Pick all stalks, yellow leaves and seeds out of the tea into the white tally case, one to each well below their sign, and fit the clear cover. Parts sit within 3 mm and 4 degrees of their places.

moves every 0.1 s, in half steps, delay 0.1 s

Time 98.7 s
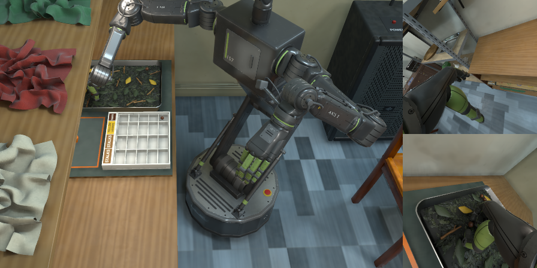C550 R398802551499600501446498584013t517527606i517567608m506543574r490540566l479539560e440724594 L544711406500600500573500569096t515512623i521394624m504394625r487393622l472396602e625705433

Ri500499500
R501498502
hold
hold
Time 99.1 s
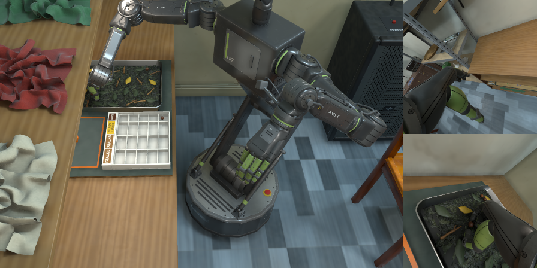C550 R398802551499600501446498584013t517527606i517566608m506543574r490540566l479539560e440724594 L544711406500600500573500569096t515512623i521394624m504394625r487393622l472396602e625705433

hold
hold
R501502502
R501506502
R501498502
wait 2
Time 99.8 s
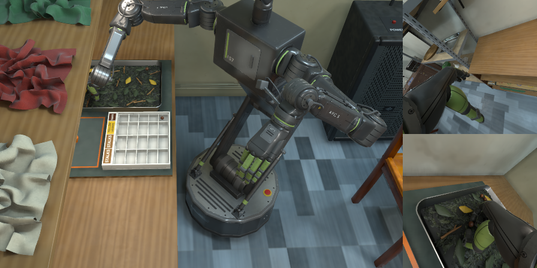C550 R398802551499600501446498584013t517527606i517566608m507543574r490540566l479539560e440724594 L545711406500600500573500569096t515512623i521394624m504394625r487393622l472396602e625705433

hold
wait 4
Rt500505500i500495500
R504498503500498500500
Ri500495500
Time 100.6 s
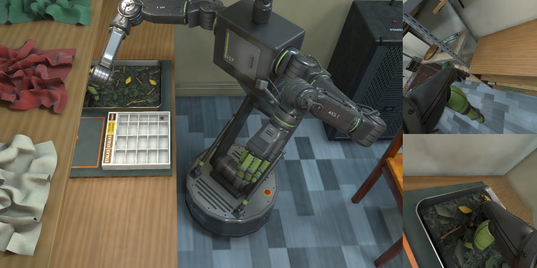C550 R398802551499600501445498583007t517531606i518562608m507543574r490540566l479539560e440724595 L544711406500600500573500569096t515512623i521394624m504394625r487393622l472396602e625705433

R501498502t500502500i500495500
Ri500495500
Rt500502500
Rt500499499i500499499
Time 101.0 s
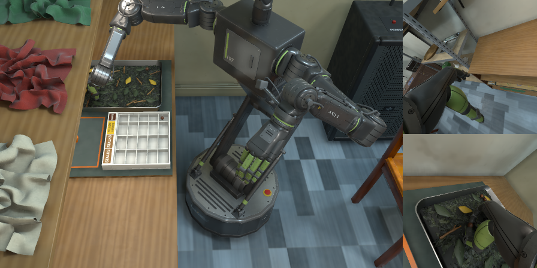C550 R398802551499600501445498583004t517532607i518558608m507543574r490540566l479539560e440724595 L544711406500600500573500569096t515512623i521394624m504394625r487393622l472396602e625705433

Rt500500499i500499499m500500498r500500498l500501498
Rt501502499i501497499m500500497r500500497l501500497
Rm500500497r500500497l501500497
Rm500500497r500500497l500500498
